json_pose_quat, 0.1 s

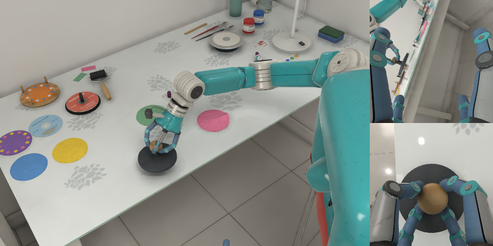R 561 -200 834, 44 38 -82, 2 -91 -41, 25, tips 0 -21 123, 24 0 123, 0 17 121, -16 0 121. L 353 97 761, 1 -100 -7, -95 1 -31, 126, tips 0 73 123, 73 0 123, 0 -73 123, -73 0 123. Camera 311 591 1666, 15 -73 -67, -99 -16 -5
{"right": {"position": [0.561, -0.200, 0.834], "rotation": [0.208, -0.952, 0.039, -0.221], "gripper": 0.025, "thumb": [0.000, -0.021, 0.123], "index": [0.024, 0.000, 0.123], "middle": [0.000, 0.017, 0.121], "ring": [-0.016, 0.000, 0.121]}, "left": {"position": [0.353, 0.097, 0.761], "rotation": [0.397, 0.433, -0.590, 0.554], "gripper": 0.126, "thumb": [0.000, 0.073, 0.123], "index": [0.073, 0.000, 0.123], "middle": [0.000, -0.073, 0.123], "ring": [-0.073, 0.000, 0.123]}}

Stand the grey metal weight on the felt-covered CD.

{"right": {"position": [0.560, -0.198, 0.838], "rotation": [0.209, -0.952, 0.039, -0.222], "gripper": 0.010, "thumb": [0.000, 0.006, 0.106], "index": [-0.012, 0.000, 0.099], "middle": [0.001, -0.015, 0.097], "ring": [0.013, 0.000, 0.100]}, "left": {"position": [0.352, 0.097, 0.761]}}
